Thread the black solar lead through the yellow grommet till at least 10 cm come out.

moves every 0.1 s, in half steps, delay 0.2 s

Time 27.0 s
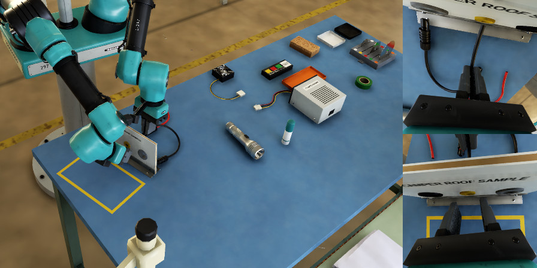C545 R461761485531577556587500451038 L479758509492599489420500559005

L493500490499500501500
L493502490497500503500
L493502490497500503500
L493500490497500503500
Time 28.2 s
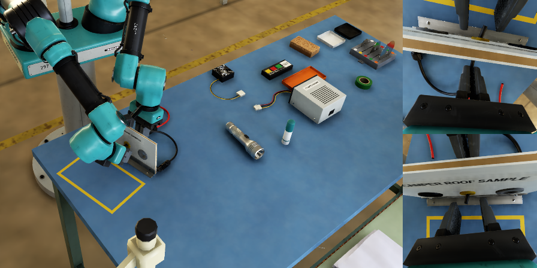C545 R461761485531577556587500451038 L475759502487598482419500559005

L493502490496500504500
L493502490494500503500
L494502492
L497500497499500501500
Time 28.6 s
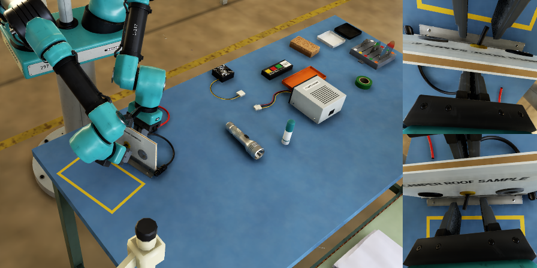C545 R461761485531577556587500451038 L473759500484596479420500559005

L499500499
hold
hold
R500500500500500500462
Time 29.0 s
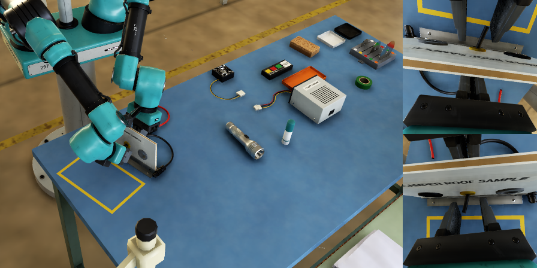C545 R461761485531577556587500451038 L472759500483596478420500559005

hold
hold
hold
hold
hold
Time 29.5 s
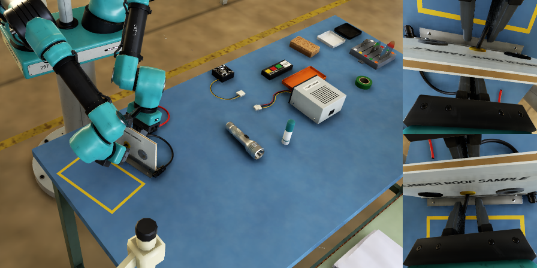C545 R461761485531577556587500451018 L472759500483596478420500559005

hold
hold
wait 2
L501500499500500500529
hold
